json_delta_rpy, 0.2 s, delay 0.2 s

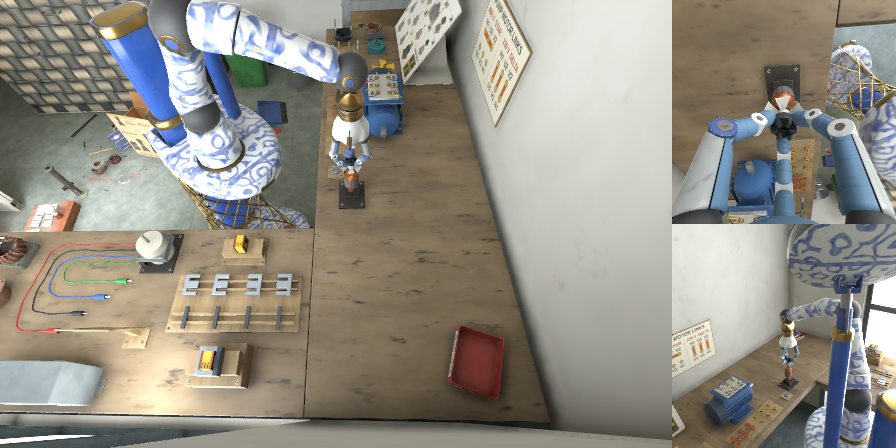R 470 176 167, -1 -1 -100, -99 -13 1, 24, tips 0 -20 147, 17 10 146, -18 10 147. Base. Camera 860 -262 812, -38 35 -86, 74 67 -5

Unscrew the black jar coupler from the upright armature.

{"arm": {"position": {"x": -0.1, "y": -0.4, "z": -0.3}, "rotation": {"roll": -0.2, "pitch": -0.4, "yaw": -22.8}, "grip": 0.21, "thumb": {"thumb_x": 0.0, "thumb_y": -2.1, "thumb_z": 0.4}, "index": {"index_x": 2.3, "index_y": 2.3, "index_z": 0.5}, "middle": {"middle_x": -1.5, "middle_y": 1.0, "middle_z": 0.2}}}
